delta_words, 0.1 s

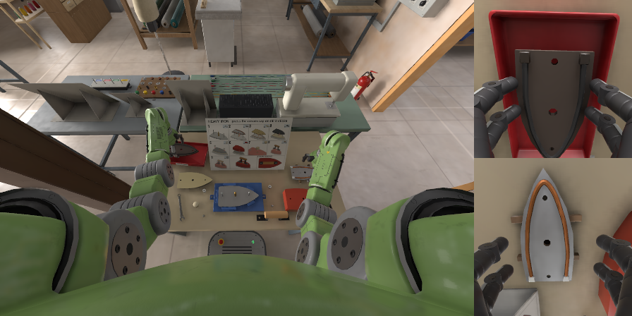R 384 754 361, 0 100 1, 1 1 -100, 100, tips 19 -58 147, 18 57 147, -18 58 147, -18 -58 147. L -346 763 500, 2 100 1, 10 -1 100, 80, tips 19 49 147, 18 -48 147, -18 -47 147, -18 48 147. Base. Head 0 60. Camera 826, 0 87 50, 100 0 0

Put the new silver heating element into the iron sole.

R down 1 away 3 tipaway 0 open 1t500500500i500500500m500500500r500500500 L right 1 down 1 away 3 tipaway 0 close 15t500481498i500531495m500531495r500467495 B500500500 E500499
